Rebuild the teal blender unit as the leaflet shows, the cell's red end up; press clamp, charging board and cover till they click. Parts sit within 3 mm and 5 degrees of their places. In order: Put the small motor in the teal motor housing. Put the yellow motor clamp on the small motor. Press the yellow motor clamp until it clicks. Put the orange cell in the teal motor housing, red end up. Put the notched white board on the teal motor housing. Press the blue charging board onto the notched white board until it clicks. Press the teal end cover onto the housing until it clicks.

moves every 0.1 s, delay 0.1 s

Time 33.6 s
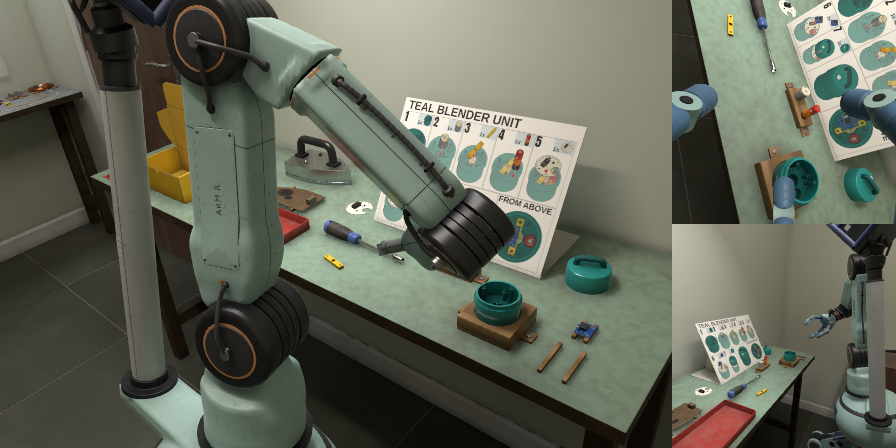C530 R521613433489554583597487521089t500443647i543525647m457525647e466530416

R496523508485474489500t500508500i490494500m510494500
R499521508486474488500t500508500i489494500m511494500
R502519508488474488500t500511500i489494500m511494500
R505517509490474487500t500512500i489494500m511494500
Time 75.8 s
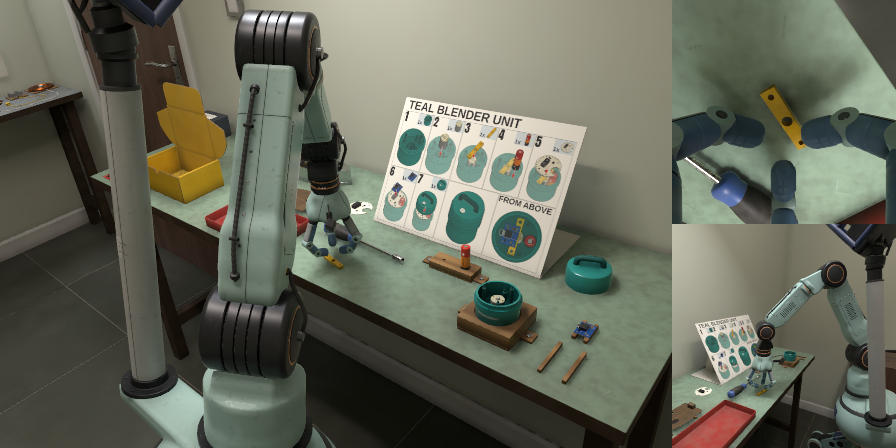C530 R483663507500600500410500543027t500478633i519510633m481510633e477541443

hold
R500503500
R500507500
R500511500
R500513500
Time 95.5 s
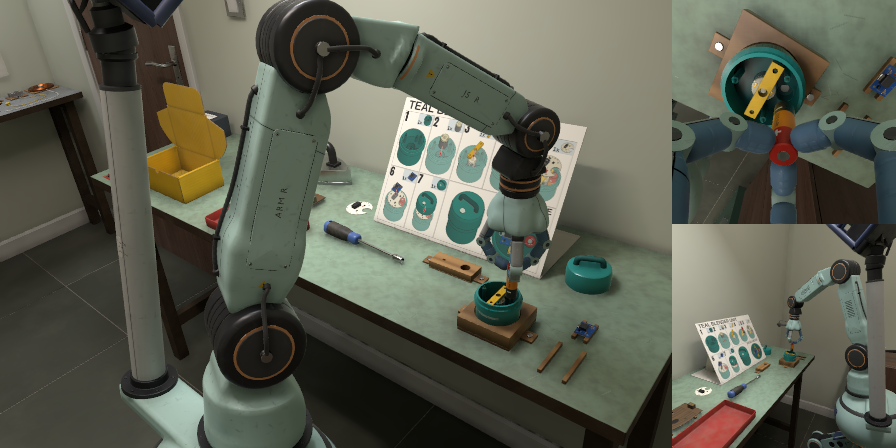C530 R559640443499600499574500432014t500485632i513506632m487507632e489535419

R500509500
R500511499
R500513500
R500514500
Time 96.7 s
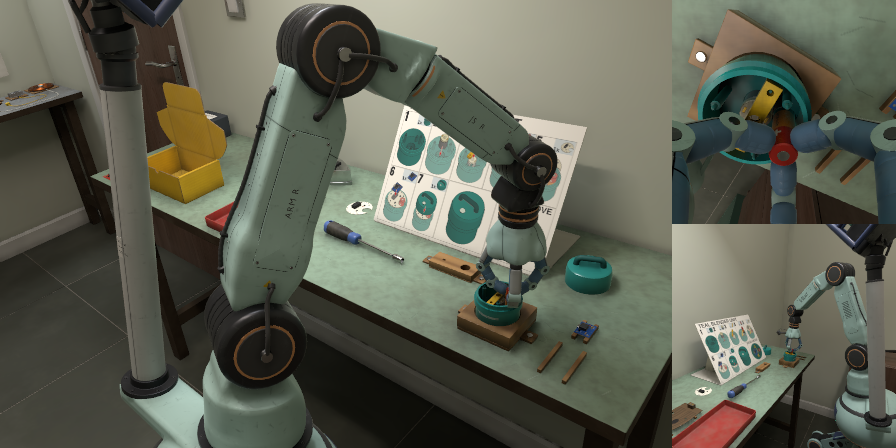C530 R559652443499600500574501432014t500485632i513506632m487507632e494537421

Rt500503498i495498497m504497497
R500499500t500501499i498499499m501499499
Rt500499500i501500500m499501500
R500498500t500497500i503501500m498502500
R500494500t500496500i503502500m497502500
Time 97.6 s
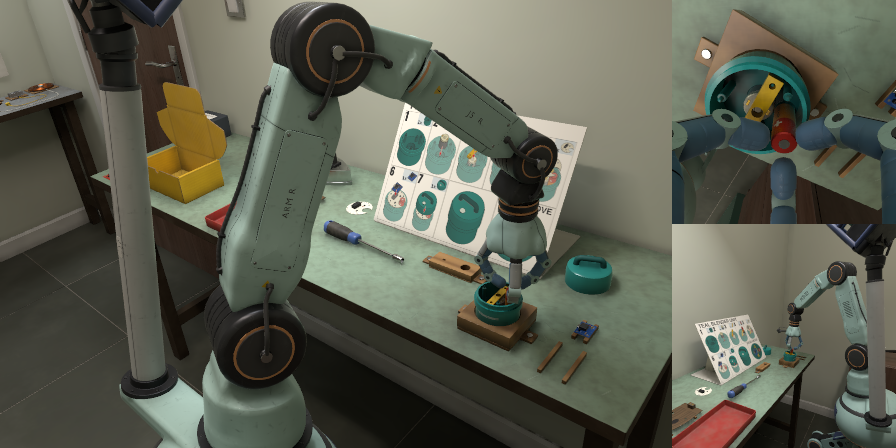C530 R559649443499600500574501432022t500481632i516508632m484509632e492536420

hold
Ri500501500
hold
R500499501t500505500i496498500m504498500
R496494507
R492488514501500499500i496498500
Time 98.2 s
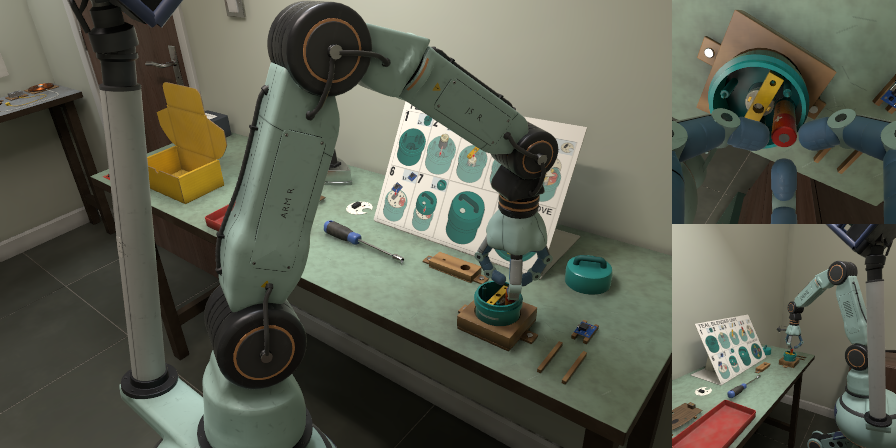C530 R559647443499600500574501432022t500481632i517510632m483510632e491536420

R486482521502500497500t500504500i496498500m504498500
R480477527504500495500i496498500m504498500
R473473534507500492500t500503500m504498500
R467472539509500489500t500501499i497498498m502498498
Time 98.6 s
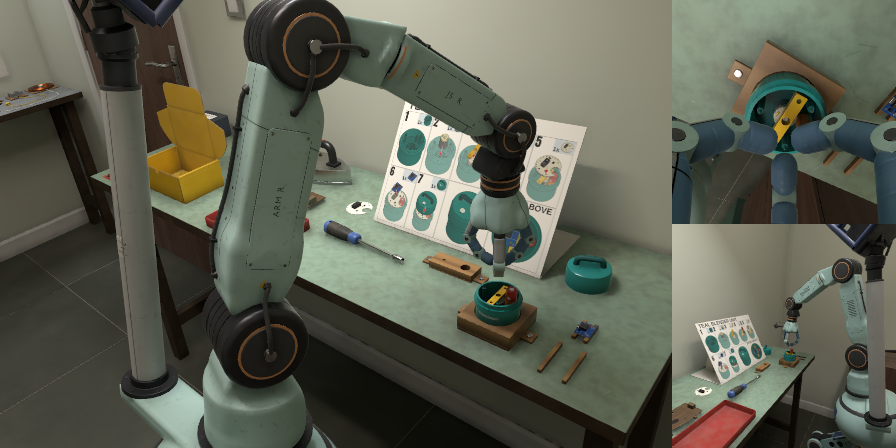C530 R554640452504600503574499432011t500487632i512507633m488507632e483533418

R462474541510500490500t500501500i499499500m501499500
R459477542511500492500t500501500i498498499m502499499
R457482541509500497500t500503499i496497498m504498498
R454487540507499501500t500501500i499500500m501500500
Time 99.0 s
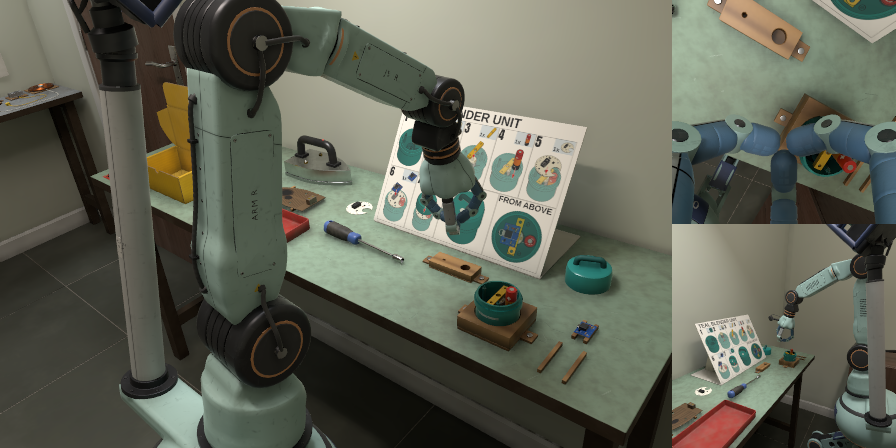C530 R536627473520596518573498432006t500489632i509505632m491505631e467529407

R453494541505499503500t500500501i501501501m499500502
R453499541504499504500m498501502
R454502542505499505500
R456505544506499504500
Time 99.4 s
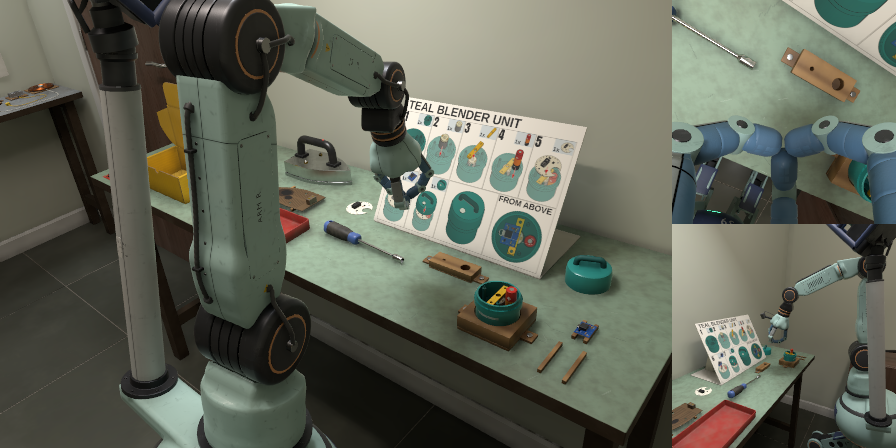C530 R519625489518595524574503433005t500489632i509505632m491505632e468529405

R460508548506499504500
R464510552505499504500
R472510556505499503500
R479510558505499503500
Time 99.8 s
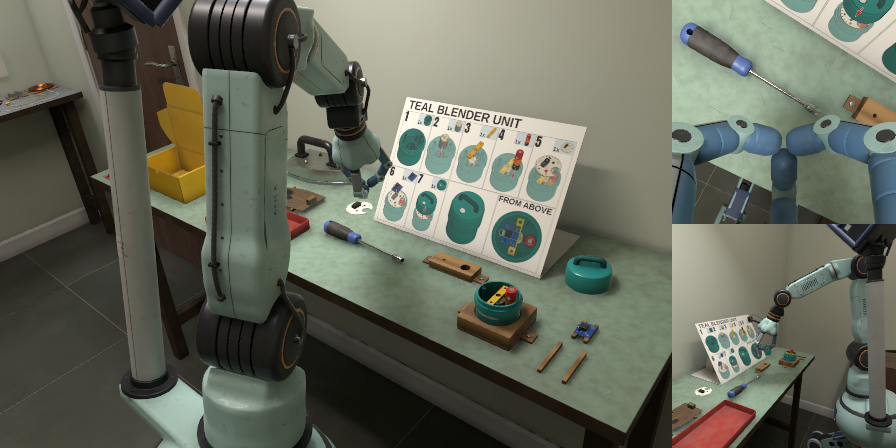C530 R501627510513594531574512434006t500489633i509505632m491506633e473531414

R487512560504499503500
R493514562503499502500
R499517562498499504500
R503522560493499506500
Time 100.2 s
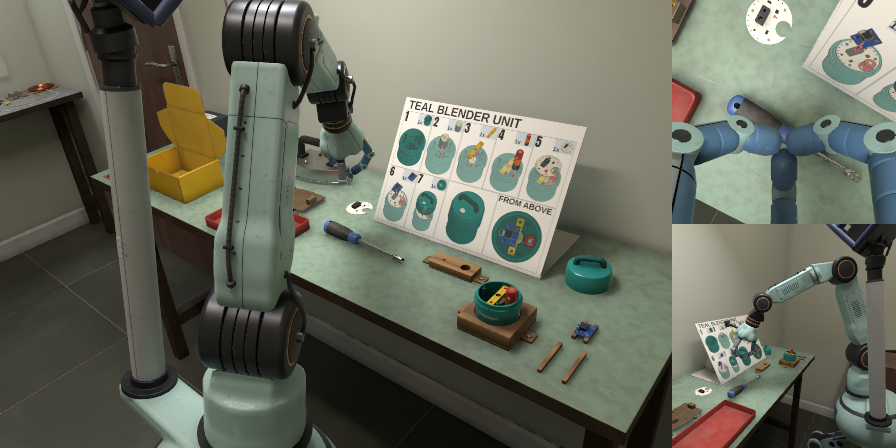C530 R495633539509593536575517436006t500489633i509505632m491506633e478541442

R506530556488499508500
R507537549485499509500
R506541536487499508500
R505540523490499506500
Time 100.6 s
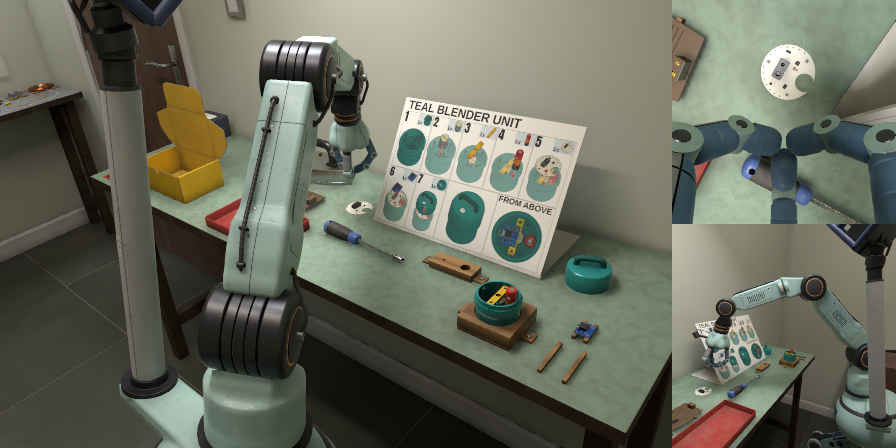C530 R497644560498598519573514434006t500489633i509505632m491506633e482559465

R503534512494499504500
R502528506497500502500
R501519502
R500511501
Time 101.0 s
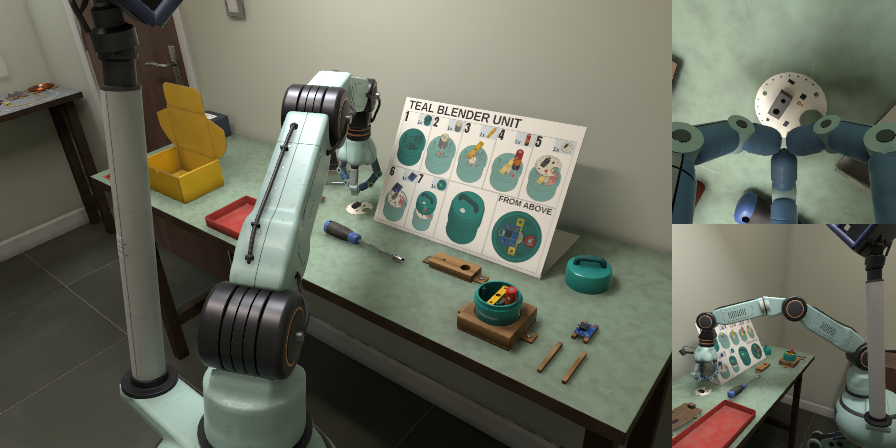C530 R498659566491599508573512433006t500489633i509505632m491506633e485578478

R500505500
hold
hold
R500500500t500495502
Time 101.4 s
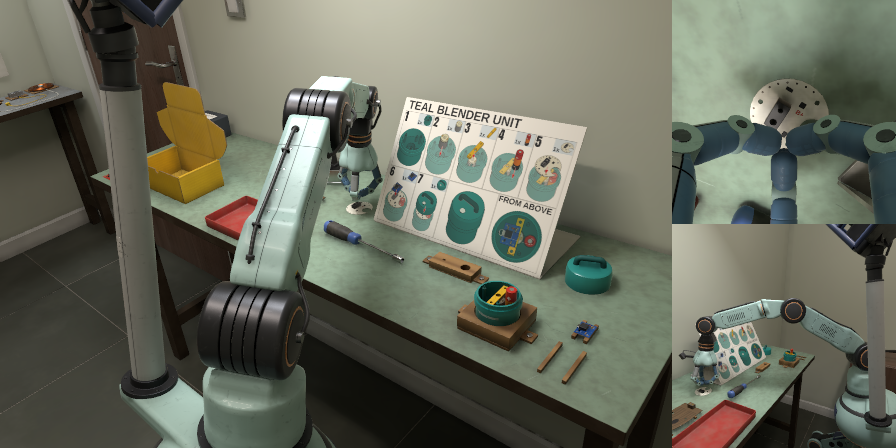C530 R498662566491599508573512433006t500489633i509505632m491506633e485579479

hold
Rt500495502
Rt500495501
Rt500495501
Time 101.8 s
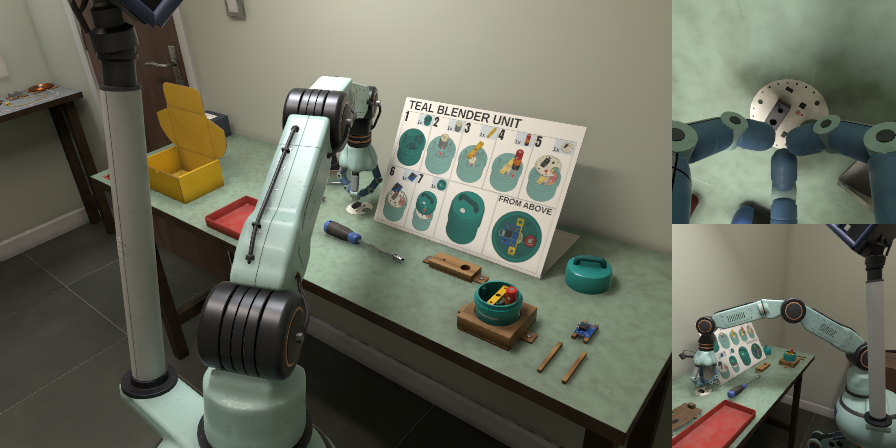C530 R498662566491599508573512433009t500484635i509505632m491506633e485579479

Rt500495501
Rt500495501
Rt500495501
Rt500495501
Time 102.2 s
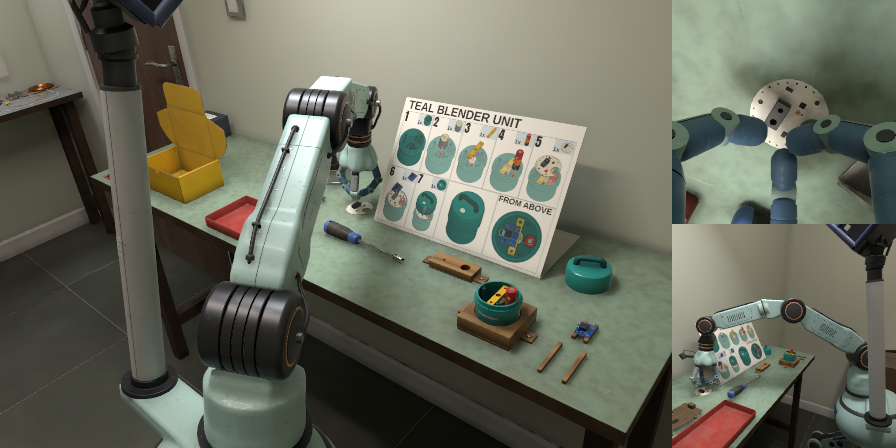C530 R498662566491599508573512433013t500478636i509505632m491506633e485579479

Rt500496500
Rt500497500
Rt500498500
R500501500
R501503500
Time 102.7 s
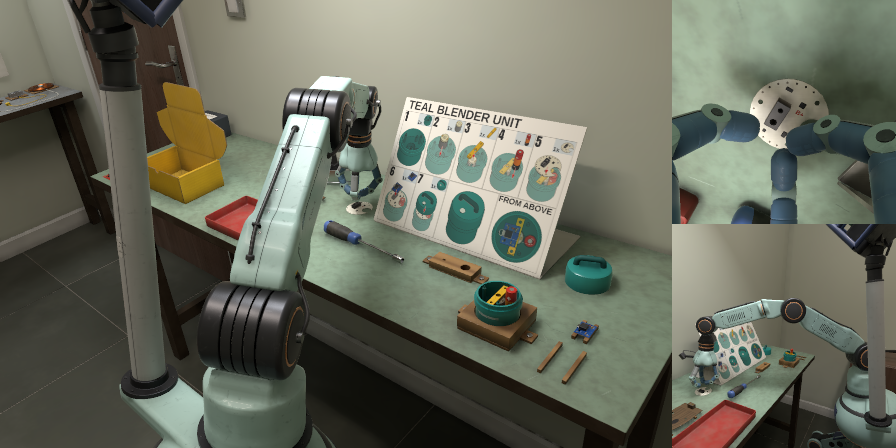C530 R498662566491599508573512433016t500473636i509505632m491506633e485579479

R501507501
R501511501
R500513501
R500512501
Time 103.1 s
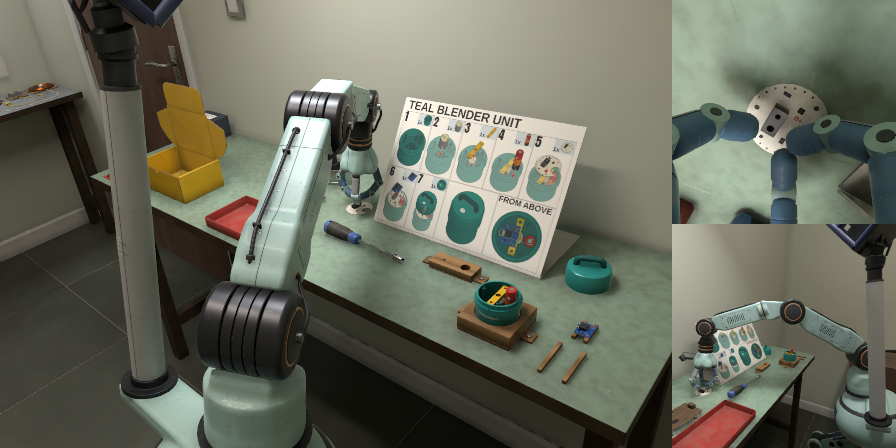C530 R498665566491599508573512433017t500473636i509505632m491506633e485580479

R500510501
R500507501
R500504500
hold
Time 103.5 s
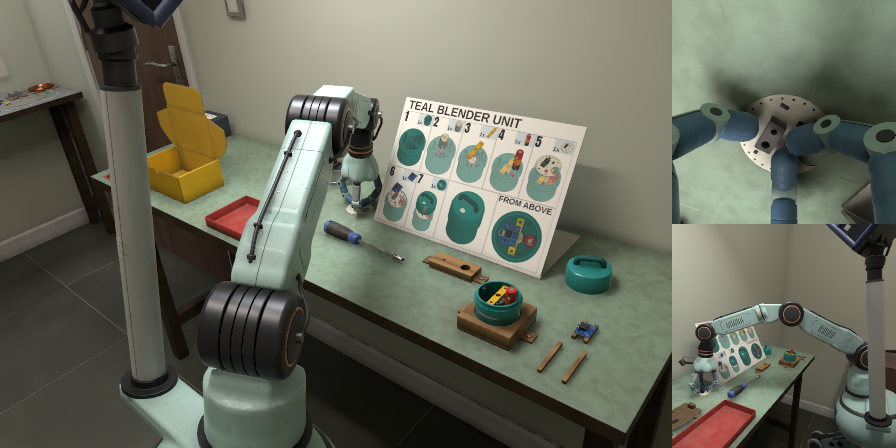C530 R498669567491599508573512433017t500473636i509505632m491506633e485582481

hold
hold
Rt500512496i496498500m504498500
hold
Rt500511497i496498500m504497500
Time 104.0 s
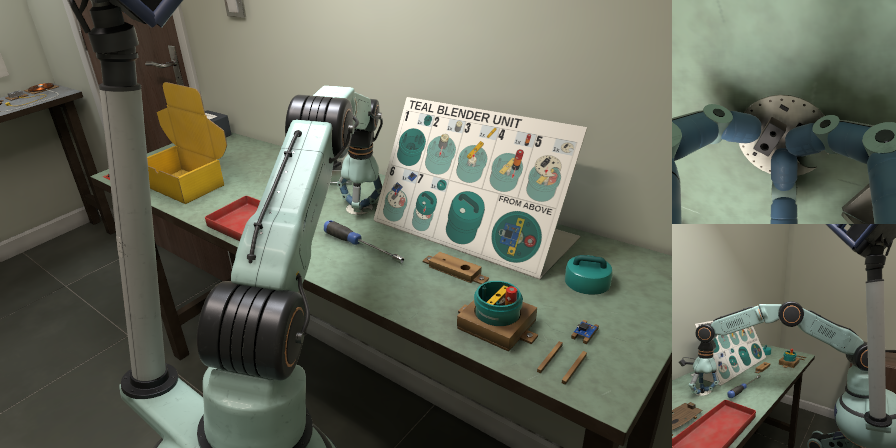C530 R498670567491599508573512433011t500478635i508505633m492505633e485582480

Rt500503498i499499499m501499499
Rt500505496i495496495m505496495
Rt500508494i491494492m509494492
Rt500510493i489492490m511492490
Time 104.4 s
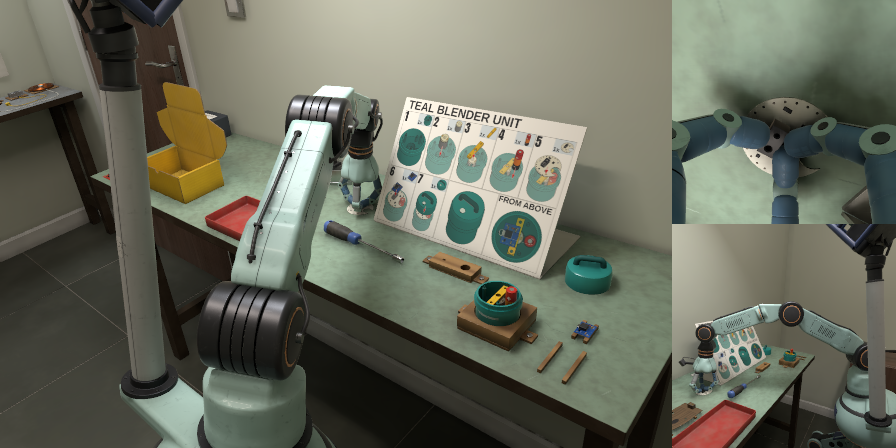C530 R498670567491599508573512433008t500481634i507505633m493505633e485582480

Rt500510495
Rt500508496i490493491m510493491
Rt500509496
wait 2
R499491500
R499481499501500500500
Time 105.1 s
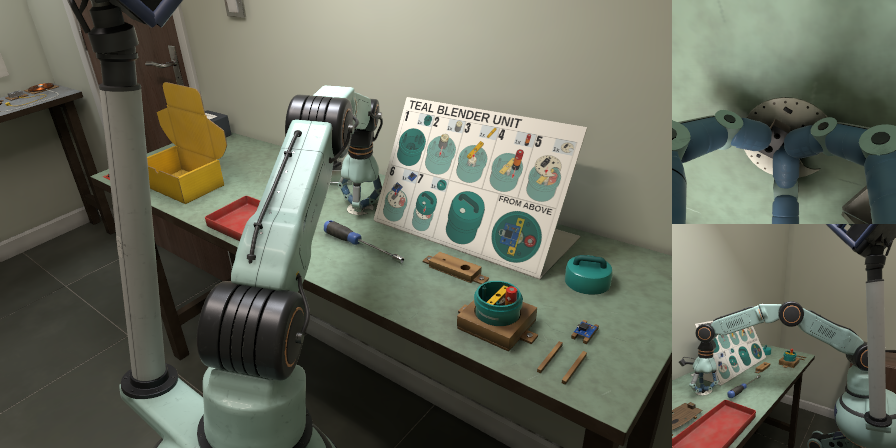C530 R498669567491599508573512433008t500482633i507505633m493505633e485582480

R497470495503500499500
R494463488505500498500
R492458478509501495500
R493459468513501493500
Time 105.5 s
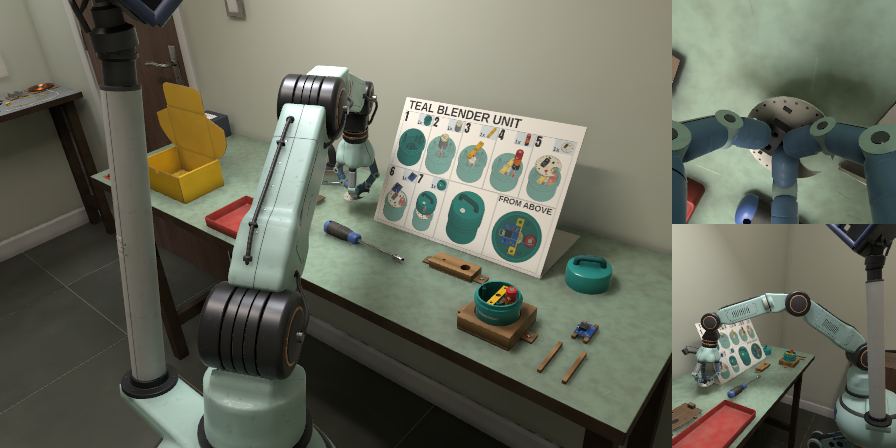C530 R497655563494599515573514433007t500482634i507504632m493505632e484572475

R497465460514501492500
R502470455513501492500
R509476452510501493500
R516480451506501494500
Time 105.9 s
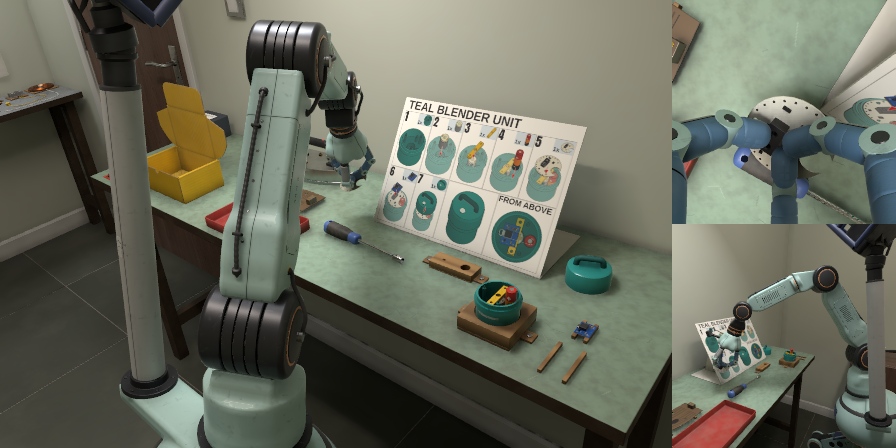C530 R496640546506593535574519436007t500481634i507504632m493504632e479546450

R521483453501501495500
R523486454497501497500
R525488455496501498500
R528489455495501498500
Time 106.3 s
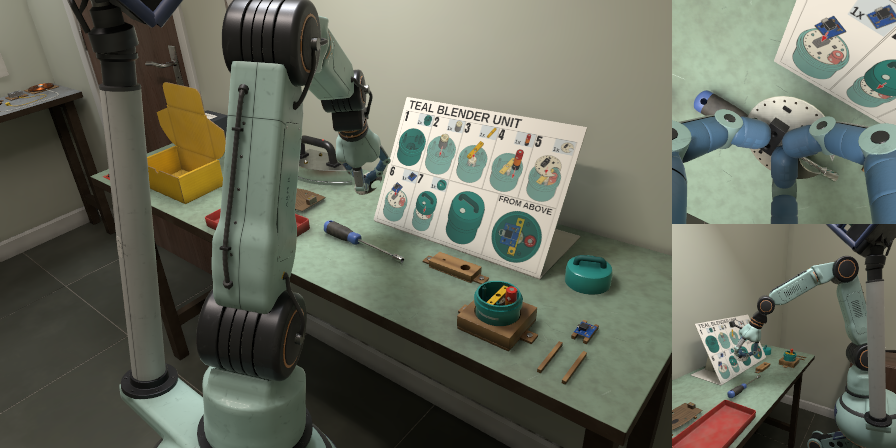C530 R505633525513592537574516435007t500481635i507504632m493504632e477535430

R529490455495501497500
R530492456495501497500
R531493456496501497500
R531494456495501497500
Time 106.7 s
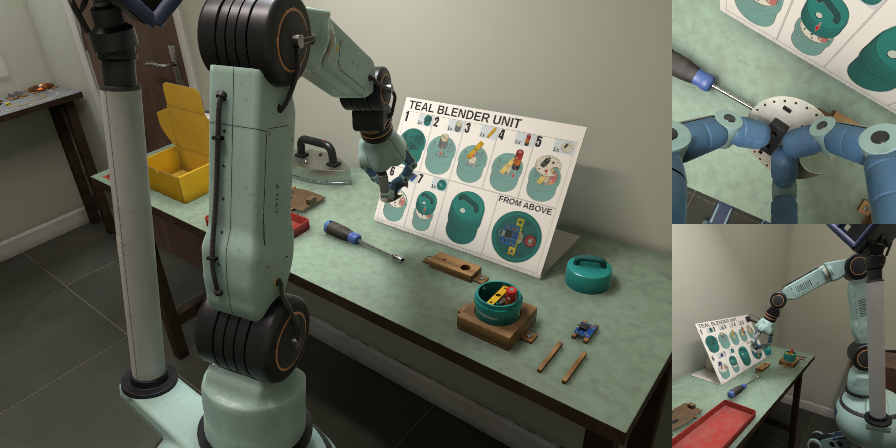C530 R518629505517593532574510434007t500481635i507504632m493504632e474531416

R531496456495501498500
R532498456494501498500
R533499456493501499500
R533501457493501501500
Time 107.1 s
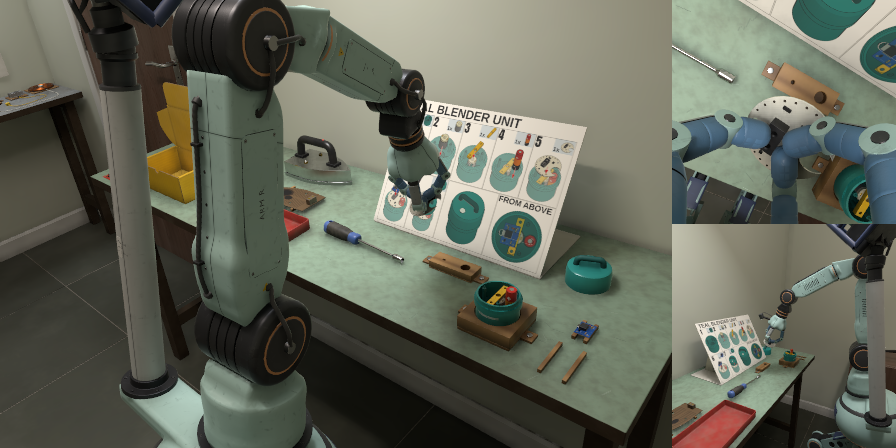C530 R531627485520595526574503432007t500481635i507504632m493504632e470529409

R533504457492500505500
R532507457491500509500
R532512457491500513500
R531517458493499514500
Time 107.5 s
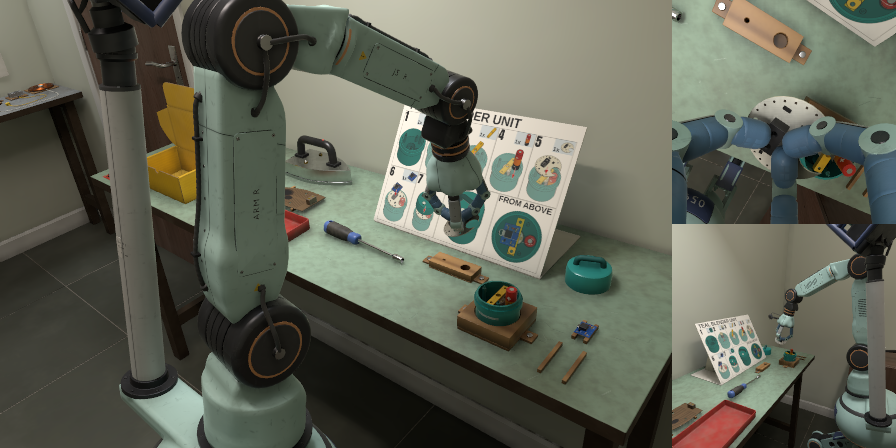C530 R544629466510598516573503432007t500481635i507504632m493504632e471530411

R526522464495499513500
R521524469496500510500t500510493i489495492
R514524478497500506500
R508522486498500503500
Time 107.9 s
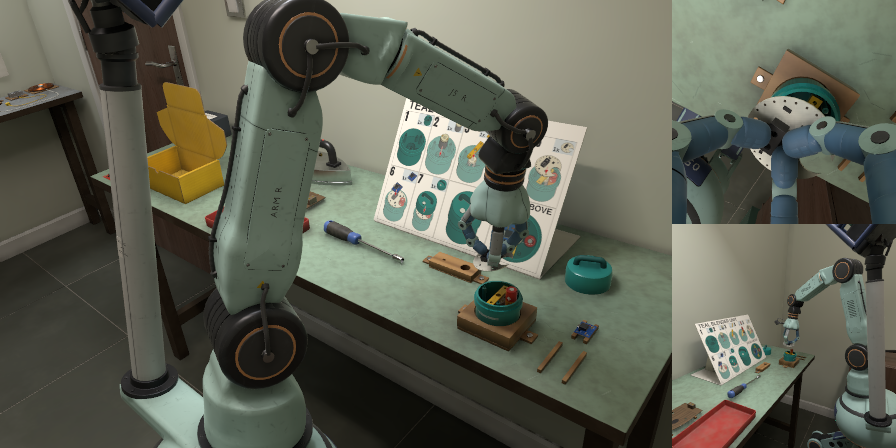C530 R553639450493599510572512432007t500481634i507504632m493504632e485534418

R504517493499500502500
R502511497i491494493
R501505499
hold
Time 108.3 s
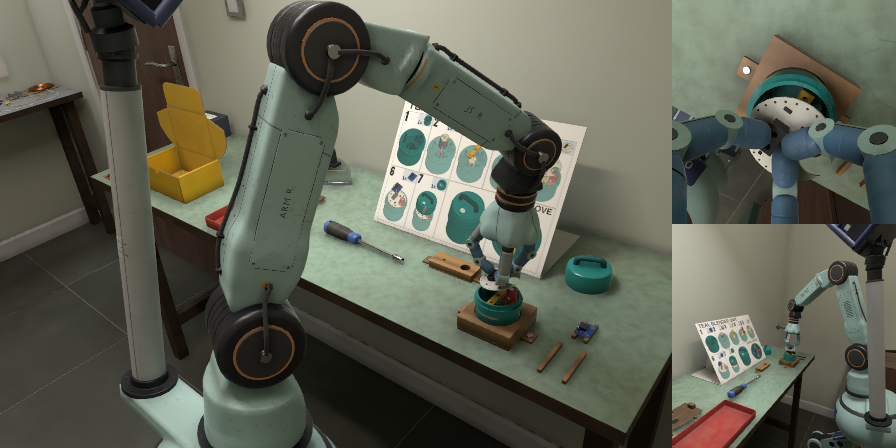C530 R555645447490599509572513432006t500481634i506504631m494504631e491536419

hold
hold
R500502500502500504500
R501504500503500509500
R502505500503500510500
